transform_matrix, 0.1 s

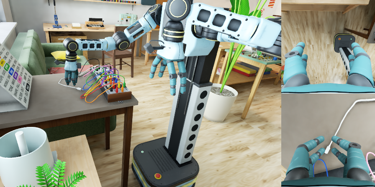R 598 -258 50, 6 -2 -100, -38 -93 0, 17, tips 19 -17 131, 19 16 131, -19 17 131, -19 -16 132. L 368 362 291, 0 0 -100, 0 -100 0, 112, tips 19 66 131, 19 -66 131, -19 -66 131, -19 66 131. Base. Camera 701 817 525, -42 -79 -46, -90 43 8
right matrix: 0.925 -0.376 0.056 0.598 -0.376 -0.927 -0.019 -0.258 0.059 -0.003 -0.998 0.050; gripper: 0.017; thumb: 0.019 -0.017 0.131; index: 0.019 0.016 0.131; middle: -0.019 0.017 0.131; ring: -0.019 -0.016 0.132
left matrix: 1.000 0.000 -0.002 0.368 0.000 -1.000 -0.001 0.362 -0.002 0.001 -1.000 0.291; gripper: 0.112; thumb: 0.019 0.066 0.131; index: 0.019 -0.066 0.131; middle: -0.019 -0.066 0.131; ring: -0.019 0.066 0.131
base: 0.000 0.000 0.000

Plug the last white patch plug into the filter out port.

right matrix: 0.917 -0.399 0.020 0.594 -0.398 -0.917 -0.016 -0.255 0.025 0.006 -1.000 0.050; thumb: 0.019 -0.016 0.131; ring: -0.019 -0.017 0.131
left matrix: 1.000 0.000 -0.002 0.368 0.000 -1.000 0.000 0.362 -0.002 0.000 -1.000 0.291
